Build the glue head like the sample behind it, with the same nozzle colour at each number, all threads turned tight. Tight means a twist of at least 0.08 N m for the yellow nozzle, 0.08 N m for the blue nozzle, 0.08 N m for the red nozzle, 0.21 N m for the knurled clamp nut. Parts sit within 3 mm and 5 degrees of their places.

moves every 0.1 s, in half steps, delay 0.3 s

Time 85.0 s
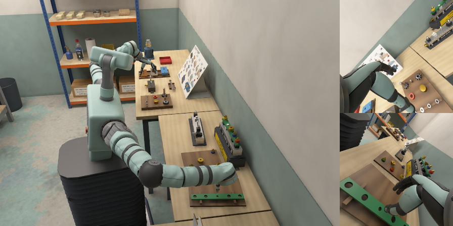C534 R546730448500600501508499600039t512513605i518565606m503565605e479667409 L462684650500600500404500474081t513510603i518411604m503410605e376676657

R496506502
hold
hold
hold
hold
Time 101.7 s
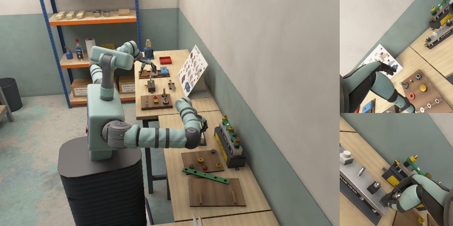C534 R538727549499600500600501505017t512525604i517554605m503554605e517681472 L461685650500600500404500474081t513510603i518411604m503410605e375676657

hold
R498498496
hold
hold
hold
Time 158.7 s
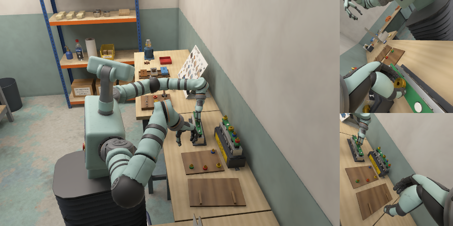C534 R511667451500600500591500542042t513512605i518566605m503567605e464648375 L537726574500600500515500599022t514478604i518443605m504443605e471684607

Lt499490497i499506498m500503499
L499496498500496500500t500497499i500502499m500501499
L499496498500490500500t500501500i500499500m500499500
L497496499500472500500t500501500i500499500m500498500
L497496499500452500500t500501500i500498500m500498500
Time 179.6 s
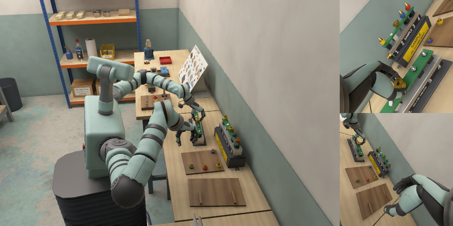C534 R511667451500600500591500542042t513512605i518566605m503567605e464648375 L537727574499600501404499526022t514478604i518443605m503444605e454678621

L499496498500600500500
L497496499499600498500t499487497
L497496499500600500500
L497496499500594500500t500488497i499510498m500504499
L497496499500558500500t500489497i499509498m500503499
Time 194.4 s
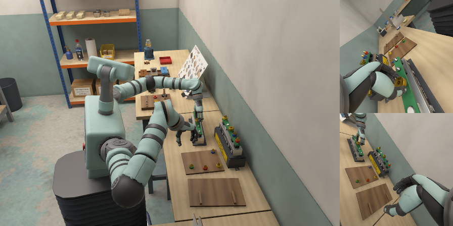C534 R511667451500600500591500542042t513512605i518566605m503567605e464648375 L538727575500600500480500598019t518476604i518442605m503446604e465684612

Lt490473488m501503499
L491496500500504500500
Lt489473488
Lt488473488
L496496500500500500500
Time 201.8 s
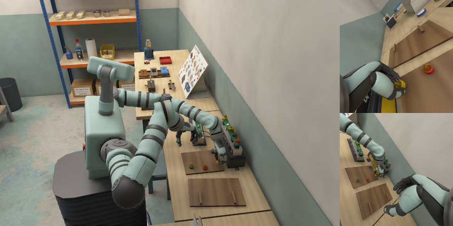C534 R511667450500600500591500542042t513512605i518566605m503567605e464648375 L558739501500600500453500588017t513476604i518448606m503447605e489687565

L476472595499422503500
L479474596501422502500
L479474596501422502500
L479474596501422502500
L479474598501422502500
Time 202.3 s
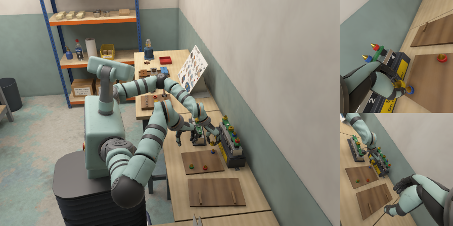C534 R511667451500600500591500542042t513512605i518566605m503567605e464648375 L552730526500600500407501536017t513476604i517448606m503447605e483667589

L479474598501422502500e483460510
L479474598503422501500e486458502
L478472599503420501500
L479472596501420502500
L479474596501422502500
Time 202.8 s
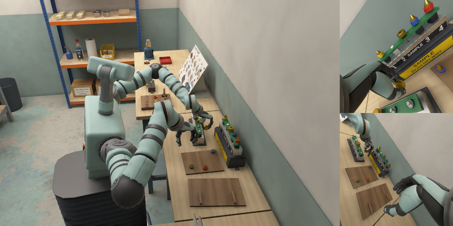C534 R511667451500600500591500542042t513512605i518566605m503567605e464648375 L547723552500600499407500465016t513476604i517448606m503447605e476656597

L479476596502422504500
L479476598502422504500
L479478598503422501500
L481490586503430501500
L484506565501448502500
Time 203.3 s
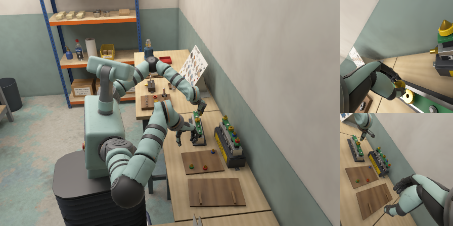C534 R511667451500600500591500542042t513512605i518566605m503567605e464647375 L541717579500600499455500411016t513476604i517448606m503447605e472647598

L489518538501468502500
L494520516
L497516504
L497508499500500500500t502491498
hold
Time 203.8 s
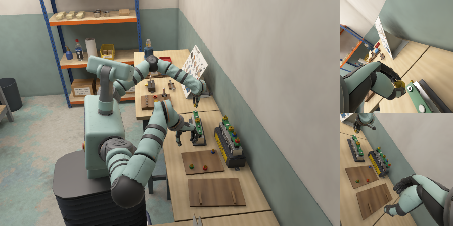C534 R511667451500600500591500542042t513512605i518566605m503567605e464647375 L537717600500600500509500400016t513476604i517448606m503447605e472647598

L497498499
hold
hold
hold
hold
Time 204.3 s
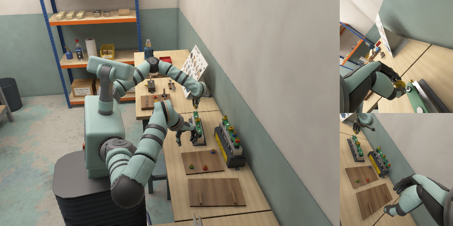C534 R511667451500600500591500542042t513512605i518566605m503567605e464647375 L537720600500600500510500401016t513476604i517448606m503447605e473648598

hold
L497498499
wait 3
L499504498
L501510497
L500512500
L498510501
hold
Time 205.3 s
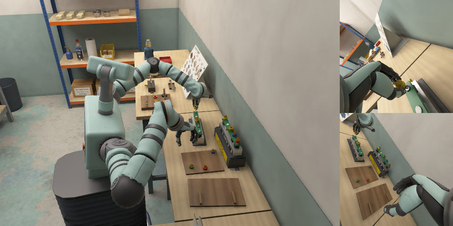C534 R511667451500600500591500542042t513512605i518566605m503567605e464647375 L537721599500600500510500401016t513476604i517447606m503447605e473649597

L496502502
hold
hold
hold
L498500501
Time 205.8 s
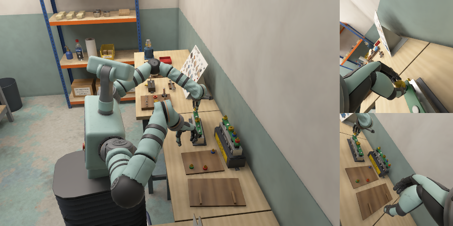C534 R511667451500600500591500542042t513512605i518566605m503567605e464647375 L537724599500600500510500401016t513476604i517447606m503447605e474650597

L498502501
hold
L498500501
L497500499
hold
L496498500
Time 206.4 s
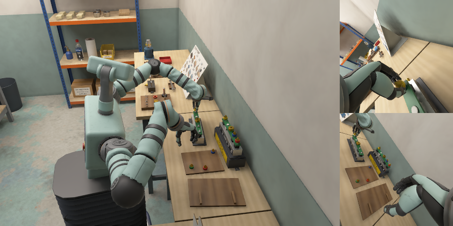C534 R511667451500600500591500542042t513512605i518566605m503567605e464647375 L537724600500600500510500401016t513476604i517447606m503447605e474651597

hold
L496498502
L497498504
hold
L498498501
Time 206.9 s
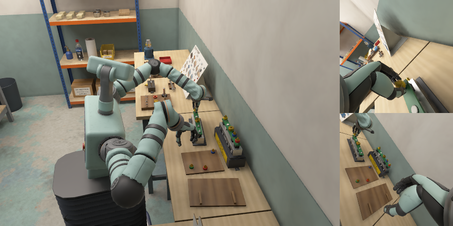C534 R511667451500600500591500542042t513512605i518566605m503567605e464647375 L537725599500600500510500401016t513476604i517447606m503447605e474651597

hold
L497500499
hold
hold
hold
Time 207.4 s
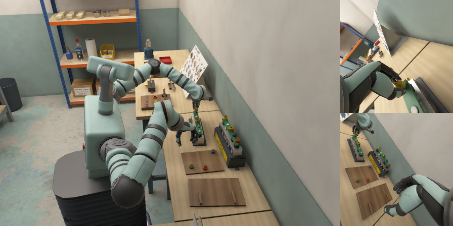C534 R511667451500600500591500542042t513512605i518566605m503567605e464647375 L537725600500600500510500401016t513476604i517448606m503447605e474651597

L498500501
L498502501500508500500
L497502499500542500500
L497502499500578500500
L496502500498594501500
L496500500498598501500
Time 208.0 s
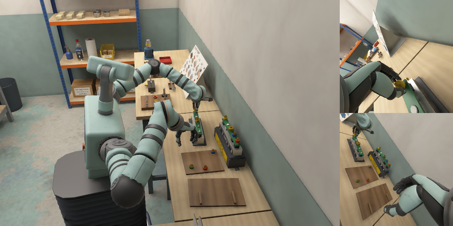C534 R511667450500600500591500542042t513512605i518566605m503567605e464647375 L537726599500600501503501400016t513476604i517448606m503447604e474652598

L497500499499598498500e436518561
L497502499499600498500
L495500498498600501500
L495500498498598501500t500492498i500508498m500501500
L496500500499596498500
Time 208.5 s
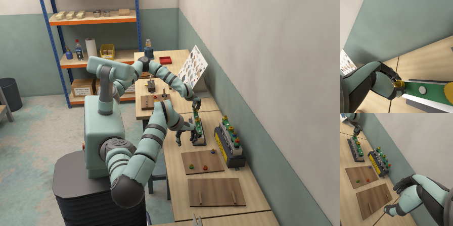C534 R511667451500600500591500542042t513512605i518566605m503567605e464648375 L537726599500600500425500434016t514476604i517448606m503447604e459654614

L496500500499592498500
L496500500499594498500
L496500502499596498500
L496500502498598501500
L496500502498598501500
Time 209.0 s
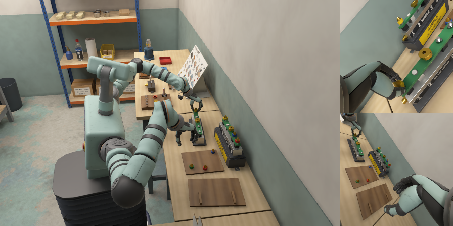C534 R511667451500600500591500542042t513512605i518566605m503567605e464648375 L537726599499600501402499518015t513475604i518448606m503447605e447659623

L496498502497600499500e559564470
L496498502499598498500e572568455
L496500500499566498500
L496500500500526500500
Lt499493498m501502499
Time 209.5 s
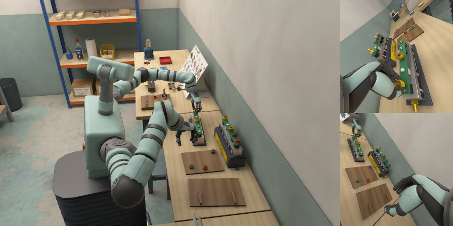C534 R511667451500600500591500542042t513512605i518566605m503567605e464648375 L537726599500600500455500589016t514475604i518448606m503447605e454674621

hold
Lt499494499i500506498
L498498501500498500500t500497499i500502499m500501500e503510496
L498498501500494500500t501500500i500499500m499500500e500514500
L498498501500476500500t501501500i500499500m499499500e484512512
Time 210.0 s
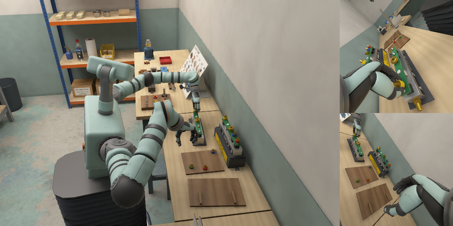C534 R511667451500600500591500542042t513512605i518566605m503567605e464647375 L536726599500600500474500597016t513476604i518448606m504447605e461679616

L498498501500456500500t501502500i500498500m500498500
L498496501500432500500t500502500i500497500m500497500
L496498502500412500500t500504500i499495500m500495500
L498496501499402498500i499493499
L498496501499400498500
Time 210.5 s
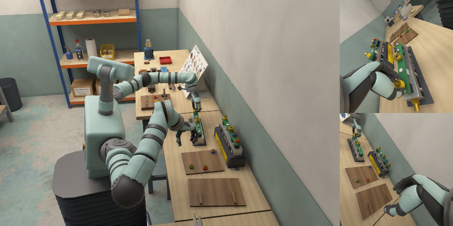C534 R511667451500600500591500542042t513512605i518566605m503567605e464648375 L537726599500600500451499587020t513477604i518446606m503445605e456681619

L497496499499400498500i500498499
L499496498500400500500
L499496498500400500500i500501500
L500496500500398500500
L501496502502398499500
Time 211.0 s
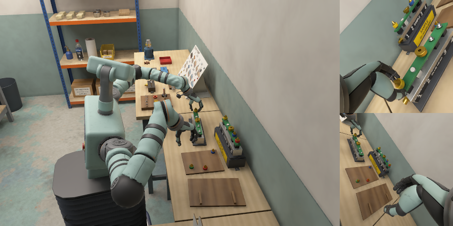C534 R511667451500600500591500542042t513512605i518566605m503567605e464648375 L536726600499600500401499513029t513481604i517439605m503440605e444672626

L500496500502398499500
L499496498502400499500e569486455
L498496501503400501500
L498496501504408503500e571474438
L497496499501420502500
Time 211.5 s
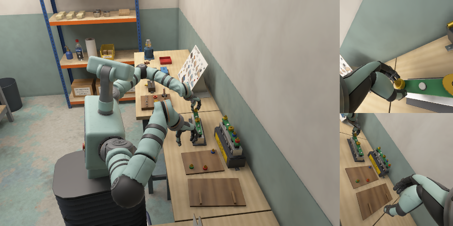C534 R511667451500600500591500542042t513512605i518566605m503567605e464648375 L537726599500600499432499426029t513481604i517440605m503440605e454668620

L497494499501438502500
L497494499501454502500
L498496501500470500500
L498498501500484500500
hold
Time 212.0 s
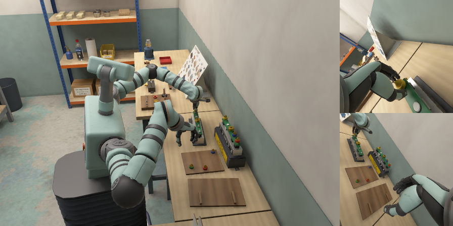C534 R511667451500600500591500542042t513512605i518566605m503567605e464648375 L537726599500600500499500400029t513481604i517440605m503440605e470662607

hold
Lt499499500m500501500
Lt499496500i500504500m500505500
hold
L497496499500502500500t500496500m500505500
L497496499500504500500t500496500i500504500m500504500
L498498501500504500500t500496500
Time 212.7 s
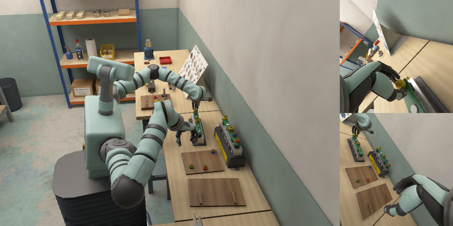C534 R511667451500600500591500542042t513512605i518566605m503567605e464648375 L537726599500600500510500400026t513480604i517440605m503442605e472662604

L496498502500512500500t500501500i500504500
L496498502500526500500t501498500i500501500
L498498501500558500500t501493498i500503499m500502499
L498498501500590500500t501491498i500504499
L496498502499604498500t500494498i500504499
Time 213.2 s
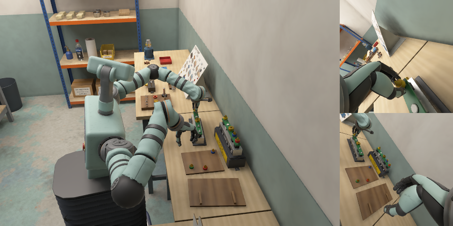C534 R511667451500600500591500542042t513512605i518566605m503567605e464648375 L537726599500600500505500400018t512476605i517445605m503447605e471662605

L496498502499608498500t500493498
L498498501499608498500t500492498i500506498m501502499
L498498501498608501500i500507498
L498496501498608501500t500490497m500503499e448504526
L497496499497606499500t500491497m500503499
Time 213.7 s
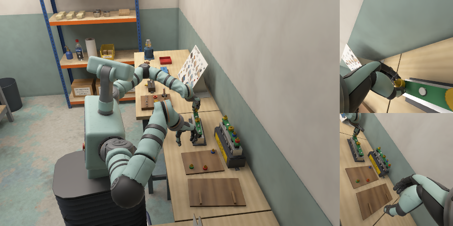C534 R511667451500600500591500542042t513512605i518566605m503567605e464648375 L537726599500600500431500427016t513475604i517445605m503448605e456667619

L497496499497604499500t500490497i500508498m500504499
L500498500497602499500
L500496500497604499500
L499496498499608498500
L499496498499610498500
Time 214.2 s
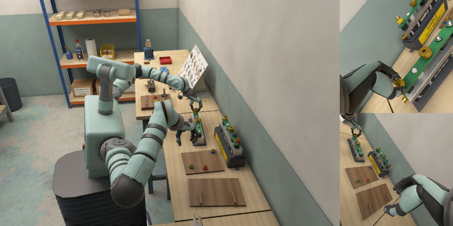C534 R511667451500600500591500542042t513512605i518566605m503567605e464647375 L537726600499600501402499520015t513474604i518445605m503448605e445670625

L499496498499604498500
L496496497499566498500
L496496497500524500500
hold
hold
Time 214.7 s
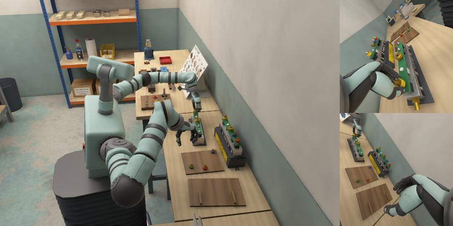C534 R511667451500600500591500542042t513512605i518566605m503567605e464647375 L537726600500600500464501593015t513474604i518445605m503448605e459681618

L497496499503496501500t501492498i499506498m500503499
L497496499501490502500t500497499i500502499m500501499
L497496499500474500500t500501500i500499500m500499500
L497496499500452500500i500498500
L496496500500430500500t501501500i500498500m500498500
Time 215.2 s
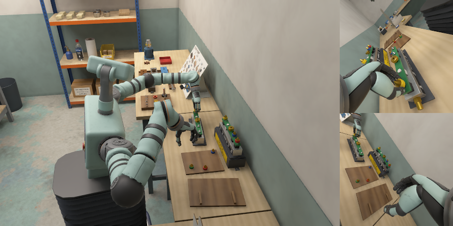C534 R511667451500600500591500542042t513512605i518566605m503567605e463647375 L537726600500600500473500596015t512474604i518446605m503449605e461681616

L496496500502414499500t501502500i500497500m500497500
L496496500502406499500t501504500i500496500m500494500
L497496499499404498500i500496500m500494500
L499496498499406498500i500498500
L499498498499406498500
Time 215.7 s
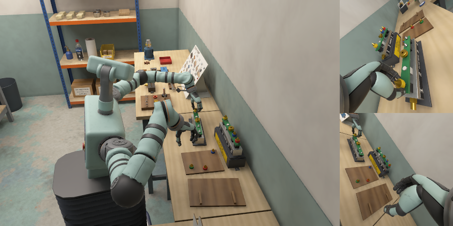C534 R511667451500600500591500542042t513512605i518566605m503567605e463647375 L537726600499600501429499570020t512477604i518443605m503446605e450678623

L497498499499406498500
L499496498500406500500
L500494500500404500500t500501500
L500494500502402499500
L498496501502404499500e566484458
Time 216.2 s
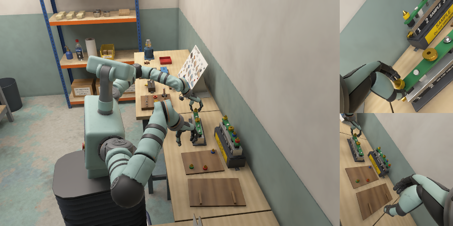C534 R511667451500600500591500542042t513512605i518566605m503567605e464647375 L537727599500600500401500488028t512480604i518440605m503440605e446669625

L498498501501406502500
L498496501501414502500
L499494498503424501500
L497496499503440501500
L497496499500458500500
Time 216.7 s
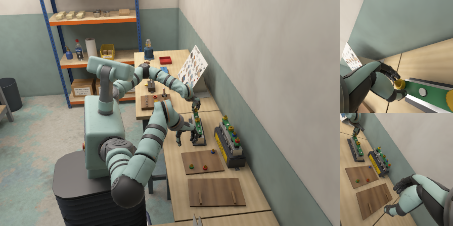C534 R511667451500600500591500542042t513512605i518566605m503567605e464648375 L537727600500600499448499415029t512481604i518440605m503440605e460666616

L497496499500474500500
L497498499501486502500
L496498502
hold
hold
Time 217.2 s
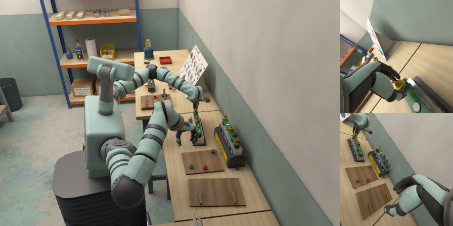C534 R511667451500600500591500542042t513512605i518566605m503567605e464648375 L537726599500600500495500400029t512481604i518440605m503440605e470663607

hold
Lt500496500i500504500m500505500
hold
L497496499499502498500t500496500i500504500m500505500
Lt500497500i500504500m500505500
L498498501500502500500t500497500i500504500
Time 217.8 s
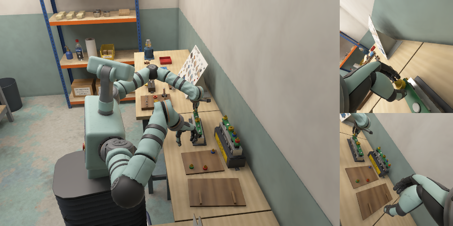C534 R511667451500600500591500542042t513512605i518566605m503567605e464648375 L537726599500600501497501400025t512480604i518442605m503442605e470663606

L498498501500504500500t500497500i499500500
L498498501500512500500i499501500m500500499
L498498501500526500500t501494498i499504499m500501499
L496498502500556500500
L496498502500586500500t500494498
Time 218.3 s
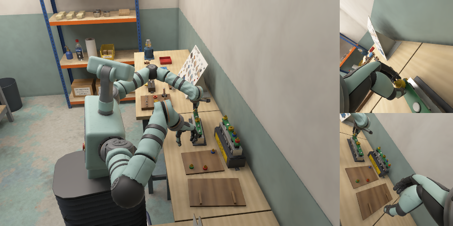C534 R511667451500600500591500542042t513512605i518566605m503567605e464648375 L537726599500600500494500400018t513477604i518444605m503447605e470663607

L496498502498600501500t499493498i500505498m501502499
L496498502497602499500t499492498i500506498
L498498501499604498500t499491498m500503499
L498496501499604498500i500507498e444506531
L498496501499604498500t499490497m500504499
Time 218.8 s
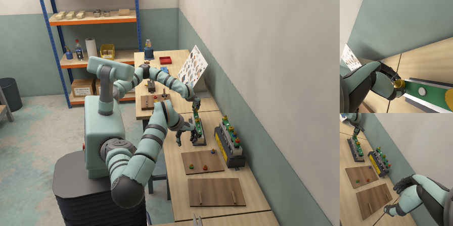C534 R511667451500600500591500542042t513512605i518566605m503567605e464648375 L537726599499600500432499427017t513476604i517445605m503447605e458667617

L498498501499604498500
L498498501498602501500
L500496500498602501500
L500496500497602499500
L500496500497602499500
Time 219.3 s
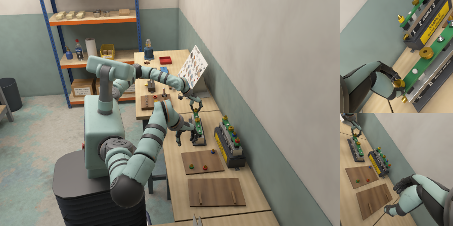C534 R511667451500600500591500542042t513512605i518566605m503567605e463647375 L537726600499600501401499516016t513475604i518445605m503447605e445670625

L499496498497604499500
L498496496497598499500
L496496497499560498500
L496496497500520500500
Lt500493498m500502499
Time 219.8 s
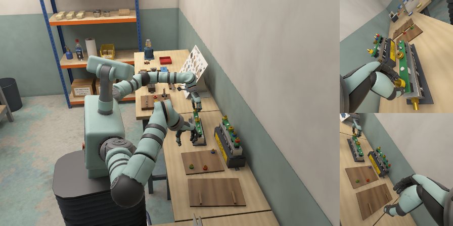C534 R511667451500600500591500542042t513512605i518566605m503567605e464647375 L537726600500600500458500591015t513475604i518445605m503448605e455680620

Lt500494499i500505499m500501500
Lt500496499i500504499
L497496499500498500500t500498500i500501500m500501500
L497496499500492500500t500500499i500499500m500500499
L497496499500472500500t500501500i500499500m500499500
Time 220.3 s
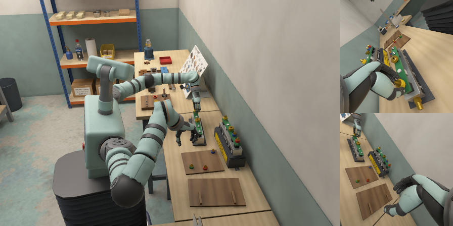C534 R511667451500600500591500542042t513512605i518566605m503567605e463647375 L537726600500600499474501597016t512475604i518446605m503448605e461682615

L497496499500452500500t500501500i500498500m500498500
L496498500500430500500t500502500i500497500m500497500
L496498500500414500500t501502500i500497500m500497500
L497496499500406500500
L497496499500406500500m500496500
